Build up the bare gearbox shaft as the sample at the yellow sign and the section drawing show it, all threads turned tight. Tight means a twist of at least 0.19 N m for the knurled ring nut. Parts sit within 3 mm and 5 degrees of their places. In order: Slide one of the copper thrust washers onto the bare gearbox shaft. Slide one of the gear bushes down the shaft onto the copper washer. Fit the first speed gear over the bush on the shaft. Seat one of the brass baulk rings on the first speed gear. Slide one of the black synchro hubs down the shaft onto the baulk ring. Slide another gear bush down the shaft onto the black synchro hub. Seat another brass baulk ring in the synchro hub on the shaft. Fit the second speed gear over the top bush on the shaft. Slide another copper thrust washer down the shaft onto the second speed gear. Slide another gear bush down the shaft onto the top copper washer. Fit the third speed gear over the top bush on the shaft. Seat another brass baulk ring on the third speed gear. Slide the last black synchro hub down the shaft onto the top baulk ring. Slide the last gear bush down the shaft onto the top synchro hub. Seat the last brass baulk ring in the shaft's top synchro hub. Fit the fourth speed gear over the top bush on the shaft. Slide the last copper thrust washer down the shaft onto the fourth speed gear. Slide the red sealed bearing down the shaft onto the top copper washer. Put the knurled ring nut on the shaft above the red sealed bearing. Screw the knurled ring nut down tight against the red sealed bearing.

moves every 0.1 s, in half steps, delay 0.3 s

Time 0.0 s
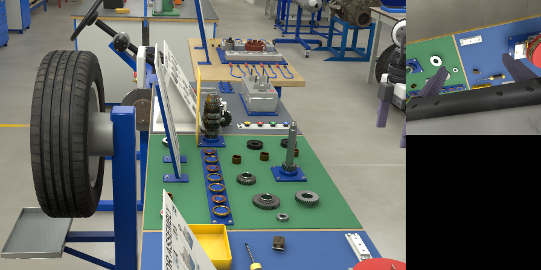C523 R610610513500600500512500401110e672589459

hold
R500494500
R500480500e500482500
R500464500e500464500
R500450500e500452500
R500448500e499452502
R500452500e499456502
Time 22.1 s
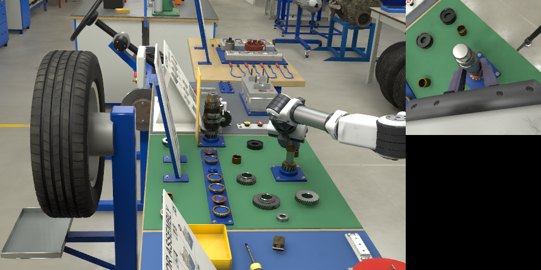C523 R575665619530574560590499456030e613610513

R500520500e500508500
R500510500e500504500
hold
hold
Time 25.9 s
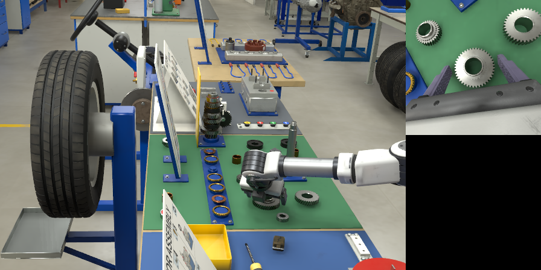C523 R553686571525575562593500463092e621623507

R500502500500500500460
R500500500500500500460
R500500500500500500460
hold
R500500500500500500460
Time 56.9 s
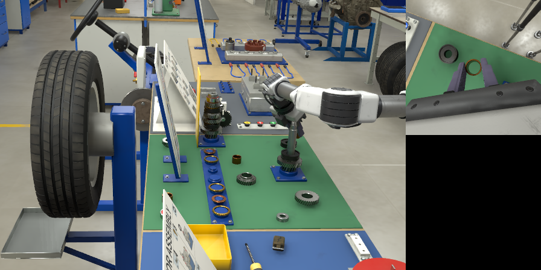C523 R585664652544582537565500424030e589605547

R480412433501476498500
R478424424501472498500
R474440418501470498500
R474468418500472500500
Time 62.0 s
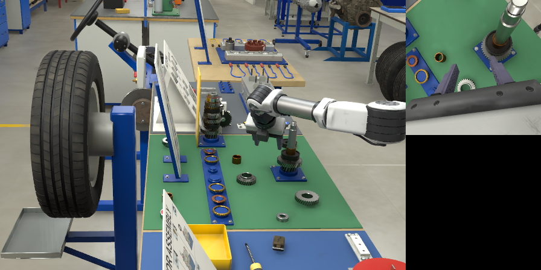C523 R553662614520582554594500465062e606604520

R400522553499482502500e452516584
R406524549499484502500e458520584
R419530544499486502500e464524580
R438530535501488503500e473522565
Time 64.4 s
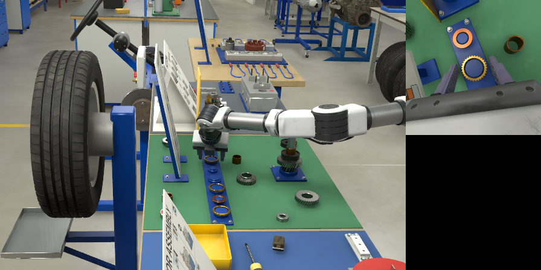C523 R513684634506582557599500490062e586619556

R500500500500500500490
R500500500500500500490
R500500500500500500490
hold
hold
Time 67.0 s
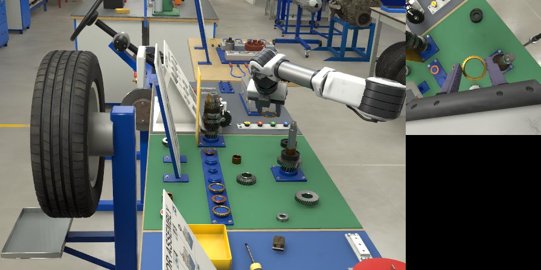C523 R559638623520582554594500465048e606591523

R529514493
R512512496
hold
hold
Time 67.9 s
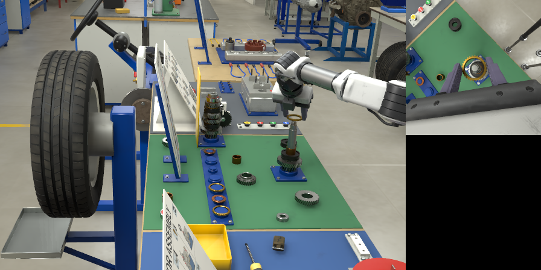C523 R576639619525582552590500456048e613590515

R500574500500500500500
R500572500
R500564500
R500554500
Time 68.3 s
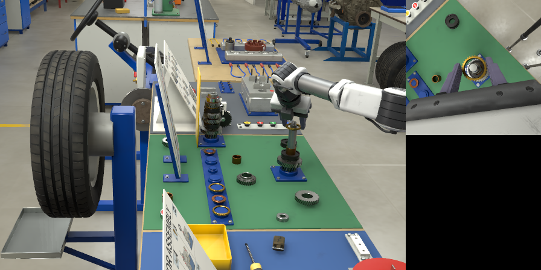C523 R576650619526581552590500456048e612597515

R500544500e494514504
R498534499
R498524499
R500518500
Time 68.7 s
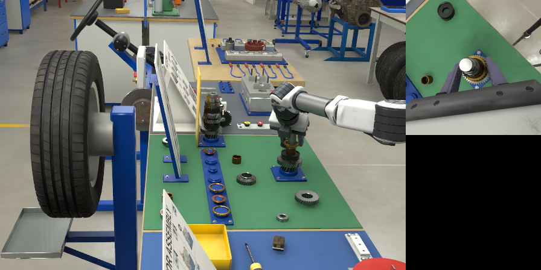C523 R576663619526582552590500456048e610602515

R500510500
hold
hold
R500500500
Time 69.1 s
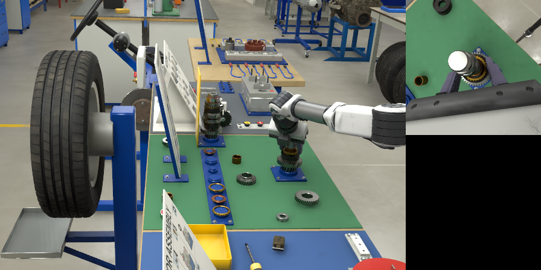C523 R575668619525582552590500456048e610604515

hold
hold
hold
R500500500500500500512
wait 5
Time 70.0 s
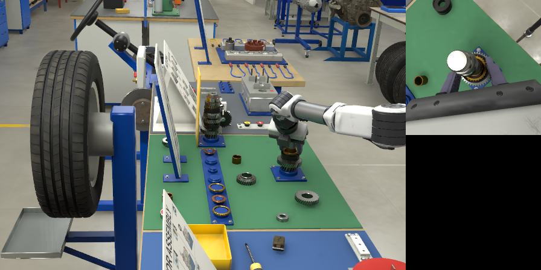C523 R575668619525582552590500456054e610604515

R496498494500500500522
R490490476
R484480454
R483474426500502500500
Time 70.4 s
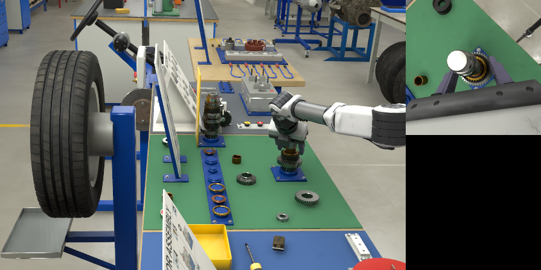C523 R575668619525582552590500456067e610604515

R490478405
R505492394500504500500
R523508393500506500500
R537522396498508499500e573508455
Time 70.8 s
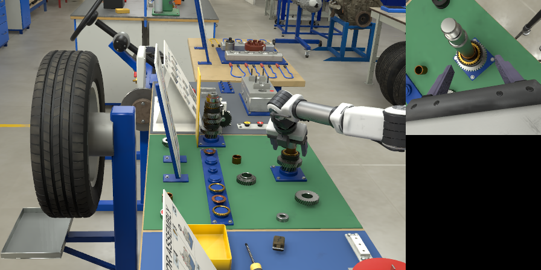C523 R572663605526582552589500455082e618603509

R540532404498506499500e570504462
R537538422498506499500
R528540442
R516536466500502500500
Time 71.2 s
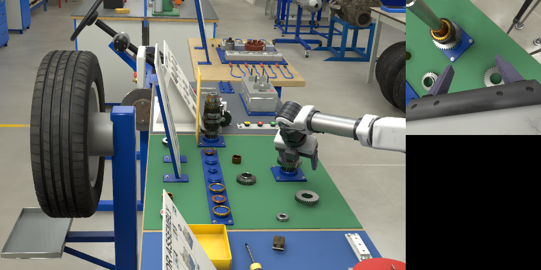C523 R578666586528582550588500452082e629605501

R510528482
R502514494
hold
hold
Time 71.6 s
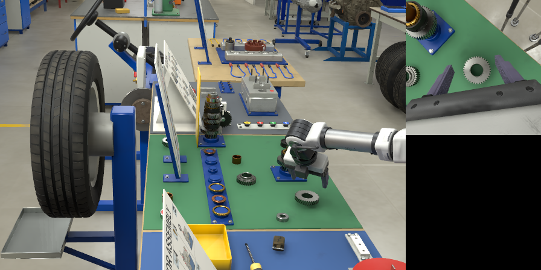C523 R583674575529582550587500450082e639607497

hold
R498514499
R496528498
R496538500
R497538501
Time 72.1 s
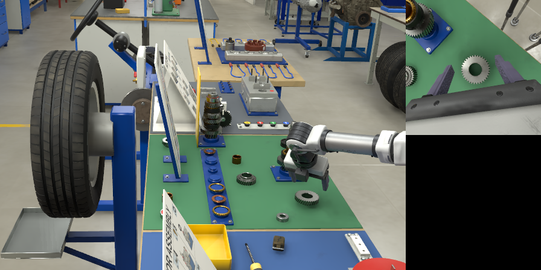C523 R583675575529582550587500450082e639609496

R499534502
R500528500
R498518499
R500512500
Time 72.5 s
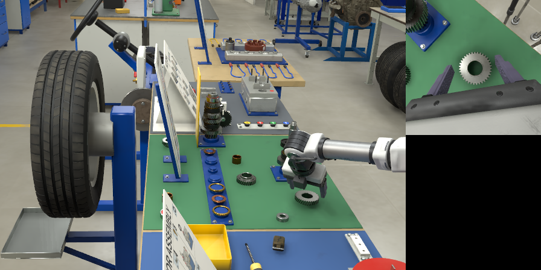C523 R583682575529582550587500450082e638613497

hold
hold
hold
R498500499500500500460
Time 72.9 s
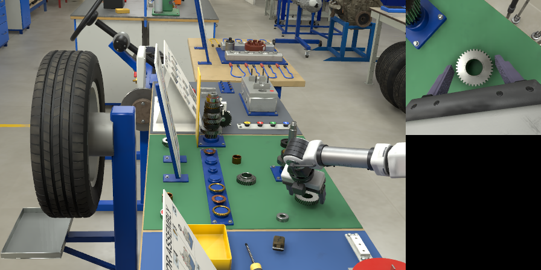C523 R583686575529582550587500450082e638615497

R498500499500500500460
R500500500500500500460
hold
hold
R500500500500500500460
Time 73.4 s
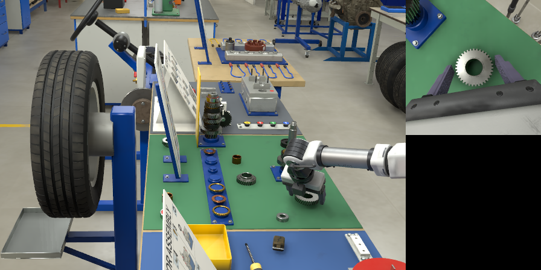C523 R582686575529582550587500450082e638615497

R500500500500500500490
R500500500500500500490
R500500500500500500490
hold
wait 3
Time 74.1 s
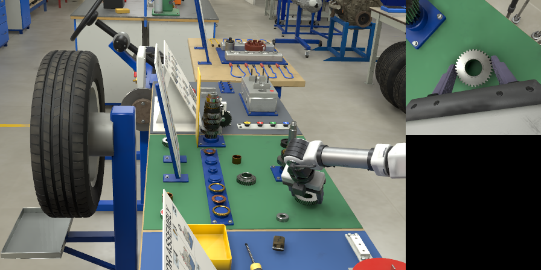C523 R583686575529582550587500450069e638615497

R499480502
R499458502
R499432508
R498414516
R497402527
R495400537501498498500
R494402545e479446515
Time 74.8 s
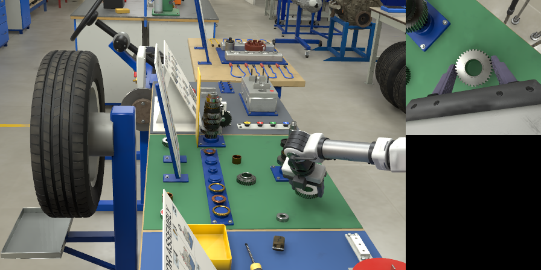C523 R582678576529582550587500450069e638611497

R493406549500498500500
R492410555500498500500
R492414562500496500500
R489420569
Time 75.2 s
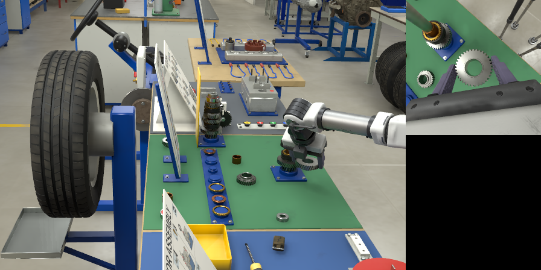C523 R581658583529582550587499451069e635601499

R488430575502496501500
R489444584e453464541
R487460588500496500500e448466548
R488484582501496498500e448480546
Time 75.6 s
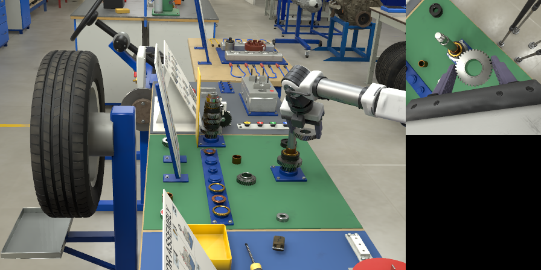C523 R579639597527582550588499453069e626589506

R489506567
R493520543502498501500
R495522522
R500514506
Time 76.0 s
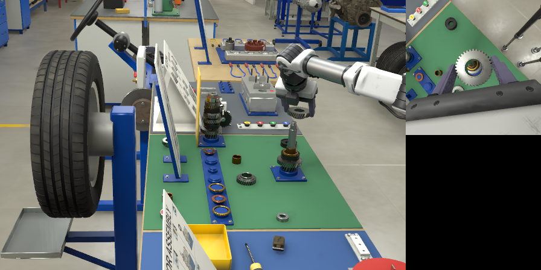C523 R577632613526582551589499455069e618585513

hold
hold
R500498500
R500502500
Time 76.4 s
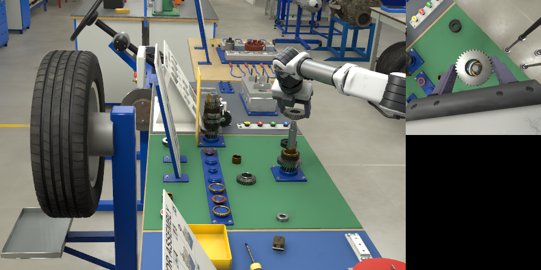C523 R576636619526582551590500456069e614586516

R500514500
R500528500
R500548500
R500564500
R500570500
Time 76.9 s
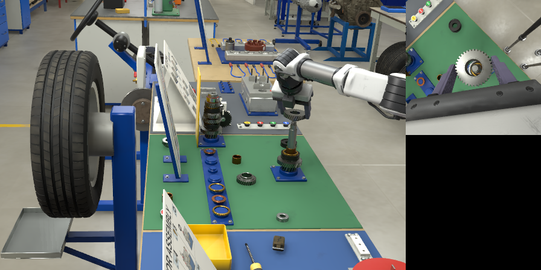C523 R576639619526582551590500456069e613587516

R498564499e494524498
R500554500500498500500
R501544498
R501536498
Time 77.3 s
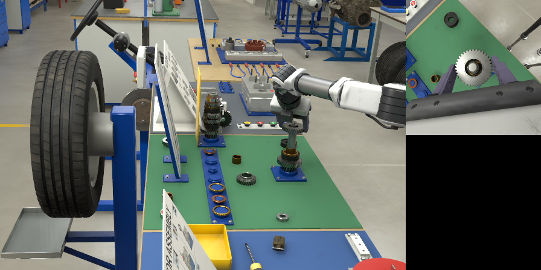C523 R575650619526582551590500456069e612593516

R501530498
R500526500
R500526500
R500522500
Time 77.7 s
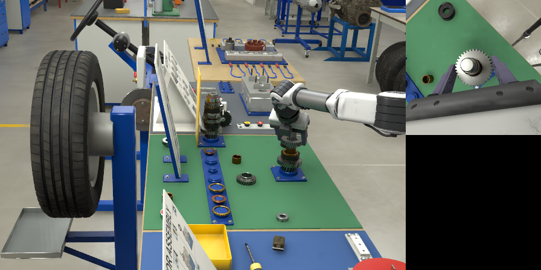C523 R575660619525582551590499456069e611597516

R500516500
R498510499
hold
hold
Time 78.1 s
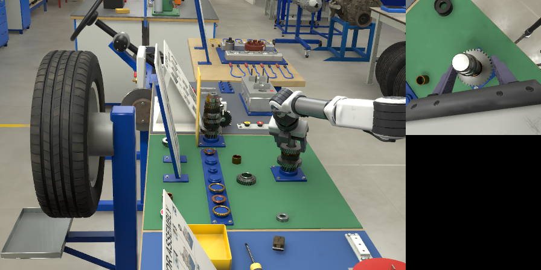C523 R575666619525582551590500456069e610599516

R500500500
hold
hold
hold
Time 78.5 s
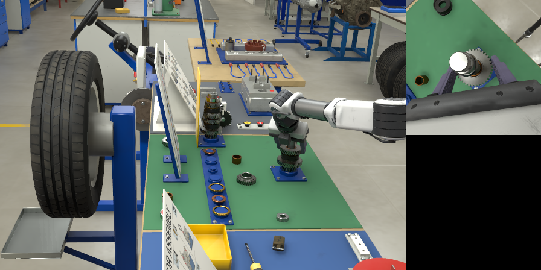C523 R575667619525582552590500456069e610600516

R500498500
hold
hold
hold
R500500500500500500511
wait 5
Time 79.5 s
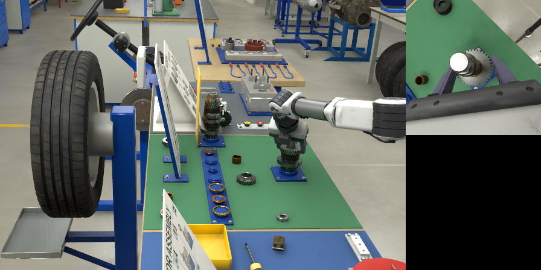C523 R575667619525582551590500456069e610600516

R497500497
R490494483
R480488466
R463478448500498500500
R446470443500494500500
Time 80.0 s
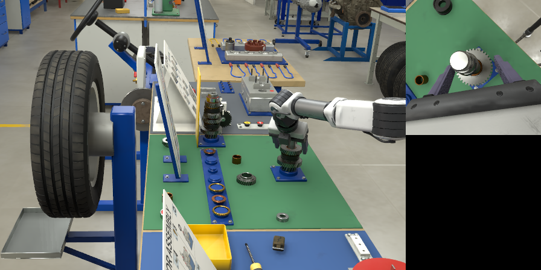C523 R575667619525582551590500456080e610600516

R421472461500488500500
R408480487500484500500
R402490522500482500500
R405500547500480500474
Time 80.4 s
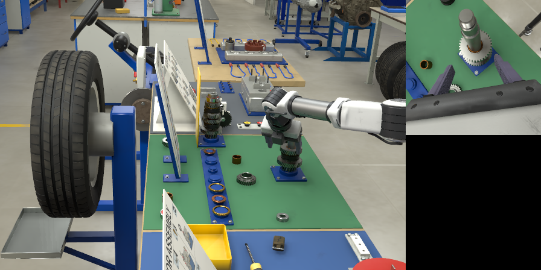C523 R564661607523582553592500460080e613600513

R412508565500478500500
R418514572499478502500e446502568
R421516575499480502500e448502574
R424518579499480502500
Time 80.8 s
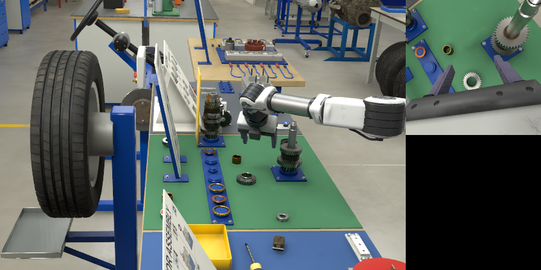C523 R547660613517582555596499471079e606601521

R426520580500480500500
R428524580500480500500
R430526579501480503500
R435528577501482503500
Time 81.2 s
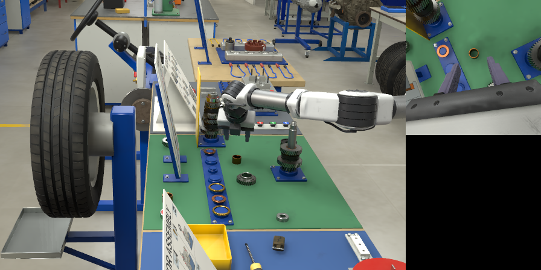C523 R531663628509582557599499485054e595602535

R444528566499484502500
R456530553499488502500
R470530535499490502500
R483524521
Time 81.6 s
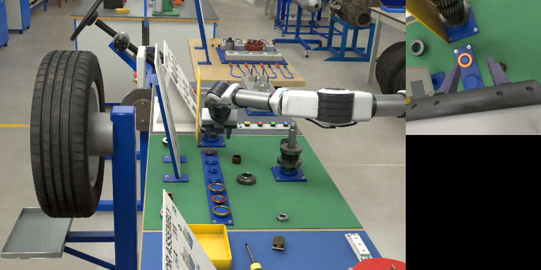C523 R517668643502582558600499498054e586607553

R494514508
hold
R500500500
hold
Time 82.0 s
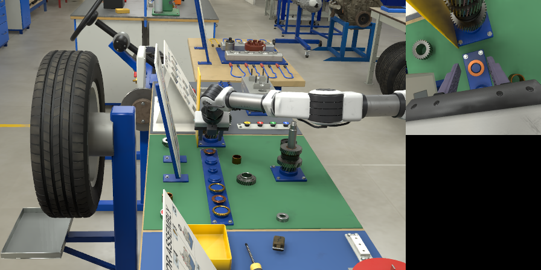C523 R511673650499582557600499503054e584610563

R500502500
R500514500
R500526500
R500536500
R500540500
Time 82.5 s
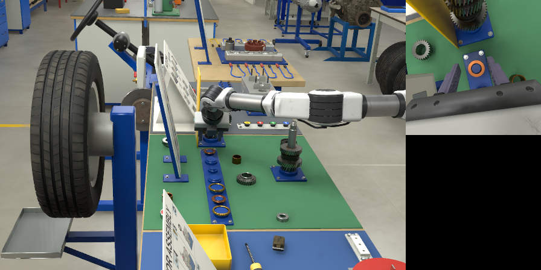C523 R511674650498582557600500503054e584611564

R502536501
R500528500
R500518500
R500510500
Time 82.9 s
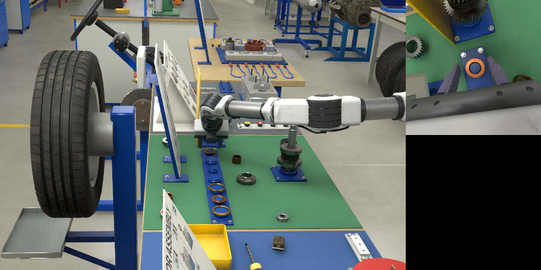C523 R511681650499582557600500503054e584615564

R500504500
R500502500500500500460
R500500500500500500460
R500500500500500500460
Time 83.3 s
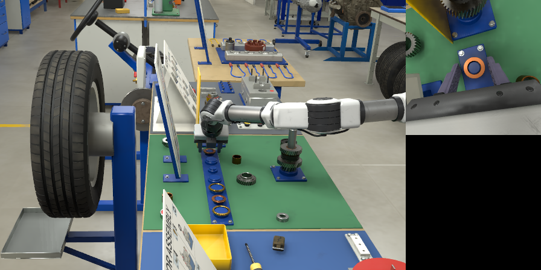C523 R511685650498582557600500503054e584617565

hold
R500500500500500500460
hold
hold
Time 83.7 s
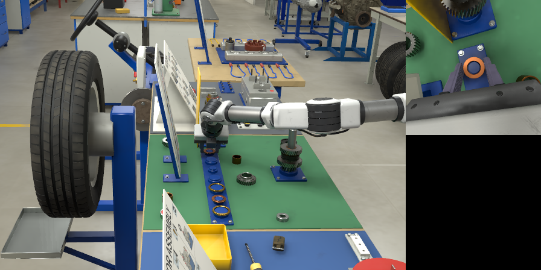C523 R511685650498582557600500503041e584617565

hold
R501478498
R503456493
R511432474500504500500
R521424455501510498500
R531422437501514498500e518452436
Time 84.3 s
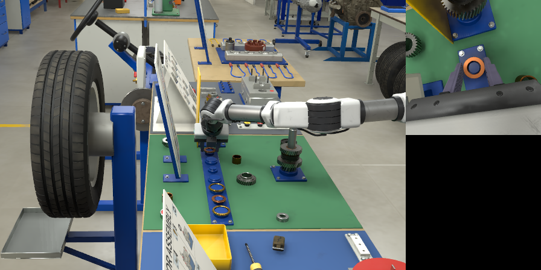C523 R511681649498582557600500503040e584615564

R542430426500516500500e524452426
R554438423500516500500
R562440424501518498500
R570442432501520498500
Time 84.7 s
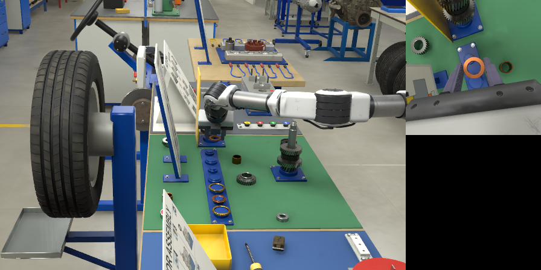C523 R517666638503582557600500495040e587605551

R578446437500520500500
R588448446500520500500
R593448454501520498500
R599452465499520497500e548466446
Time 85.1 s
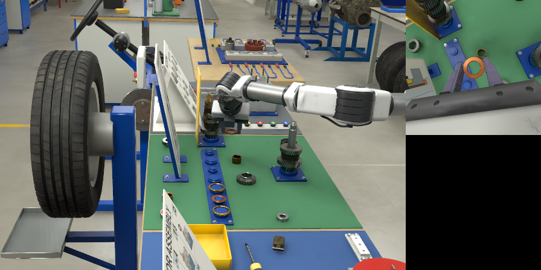C523 R529655625509582557599500484040e593600538

R602456478499520497500e548466453
R608460491501520498500e546470458
R607464499501518498500
R595474507501516498500
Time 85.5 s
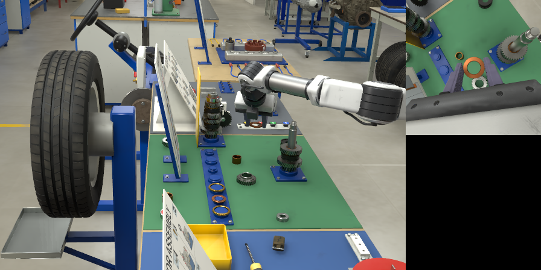C523 R549645617516582555596500471040e604593525

R580486512501514498500
R557500513501510498500
R537508511500506500500
R517508505500504500500
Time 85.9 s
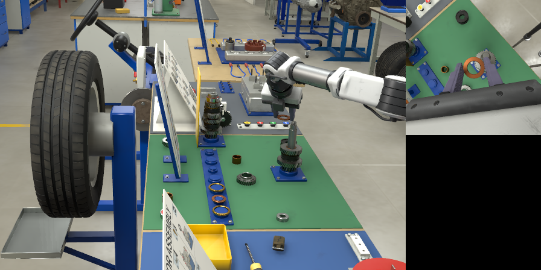C523 R571638617524582552591500459040e613588517

hold
R500500500
hold
R500502500
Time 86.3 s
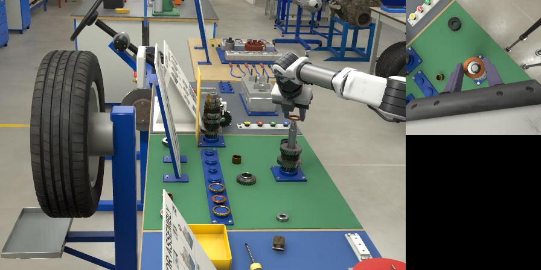C523 R575640619525582551590500456040e614588516

R500512500
R500526500
R500534500
R500538500
R500538500
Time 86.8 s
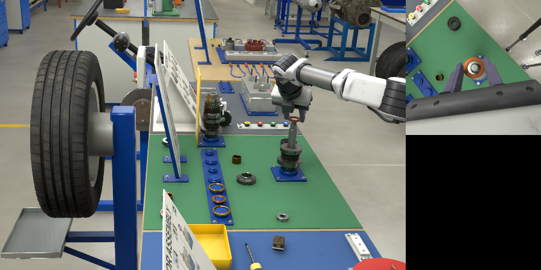C523 R575641619525582551590500456040e613588516

R500542500e496512500
R500548500
R500554500
R498550499
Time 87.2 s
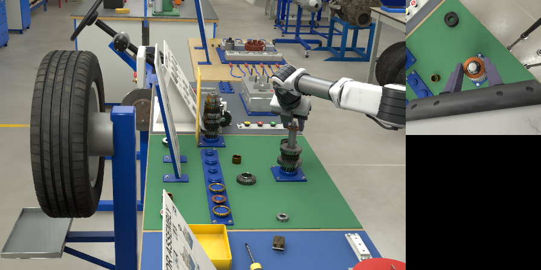C523 R575649619526582551590500456040e612592516

R498542499
R501530498
R500520500
R500512500
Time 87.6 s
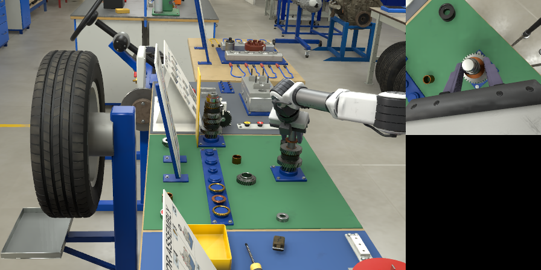C523 R575660619526582551590499456040e611597516

hold
hold
R500500500
hold
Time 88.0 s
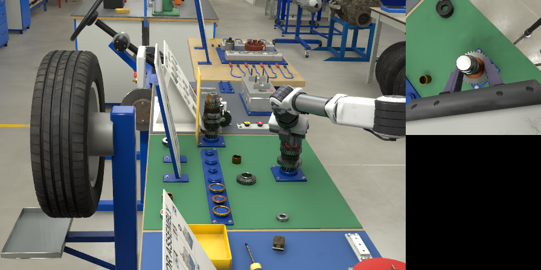C523 R575663619525582552590500456040e611598516

hold
hold
R500500500500500500512
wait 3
R496498494
R490492478
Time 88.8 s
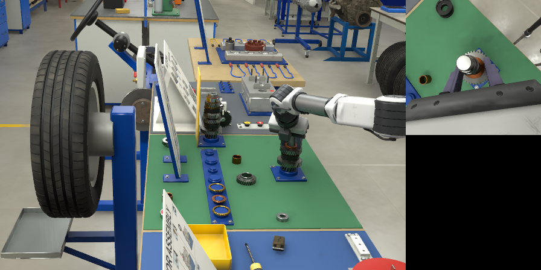C523 R575663619525582551590500456047e611598516

R476484460
R459474442
R441472443
R421478465500502500500
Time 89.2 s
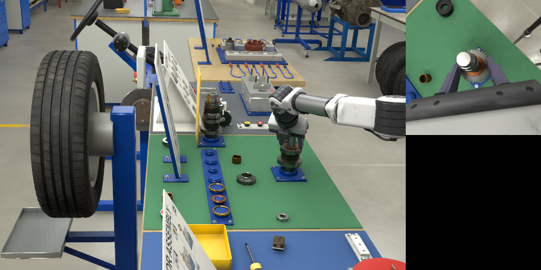C523 R574662617525582551590500456052e611598515

R412494502500504500500
R415512543500506500500
R425526571500506500491
R436532586e431516588
